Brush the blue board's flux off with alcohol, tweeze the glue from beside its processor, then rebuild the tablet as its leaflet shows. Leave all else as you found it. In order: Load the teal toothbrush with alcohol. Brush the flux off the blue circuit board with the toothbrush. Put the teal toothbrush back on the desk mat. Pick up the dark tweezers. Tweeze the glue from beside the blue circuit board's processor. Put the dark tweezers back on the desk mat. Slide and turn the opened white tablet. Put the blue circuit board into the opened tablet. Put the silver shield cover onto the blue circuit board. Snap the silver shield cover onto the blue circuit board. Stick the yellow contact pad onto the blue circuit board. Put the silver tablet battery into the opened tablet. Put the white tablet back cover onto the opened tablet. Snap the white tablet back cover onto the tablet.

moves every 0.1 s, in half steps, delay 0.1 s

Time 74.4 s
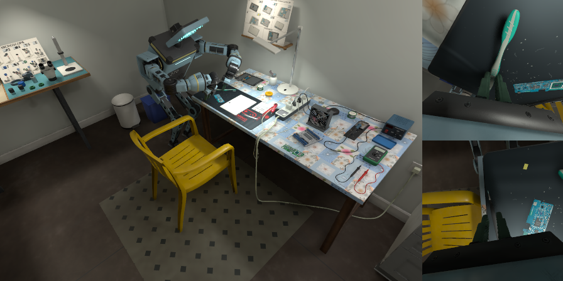C542 R476753650468591527566500575017e419702614 L509756688461592510476500403012e534705760

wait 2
L500504500499498498500
L500506500
L501508498
L500500500
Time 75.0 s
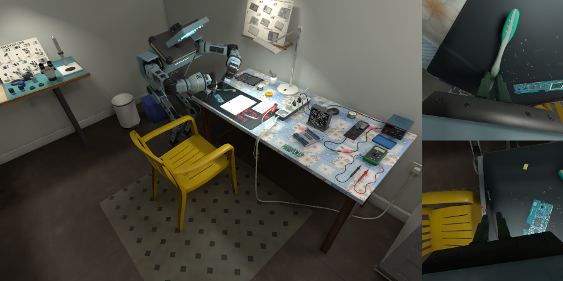C542 R476752650468591527566500575017e419702614 L509756688462592509477500403012e534705760

hold
hold
hold
hold
hold
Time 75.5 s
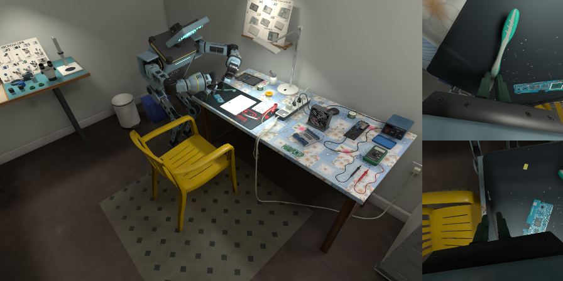C542 R476752650468591527566500575017e419702614 L509756688462592509477500403012e534705760

L501500498500500500518
hold
hold
hold
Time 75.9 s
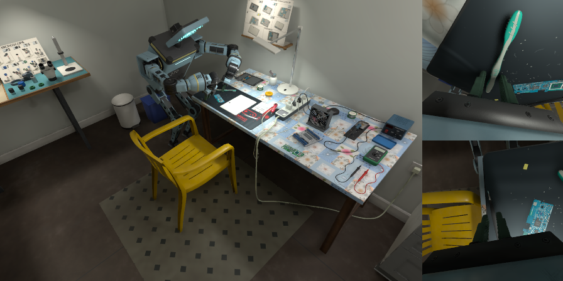C542 R476753650468591527566500575017e419702614 L509756687462592509477500403030e534705760

L500496500
L500488500
L500476500
L500462500
